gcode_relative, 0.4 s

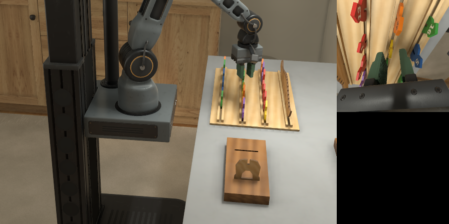R 423 137 125, 0 0 -100, -93 -37 0, 26. Base. Camera 299 -1675 888, -7 89 -46, 100 9 2

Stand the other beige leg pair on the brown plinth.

G91 G1 X1.3 Y98.5 Z-0.9 A-0.1 B0.2 C-11.9 S25.7
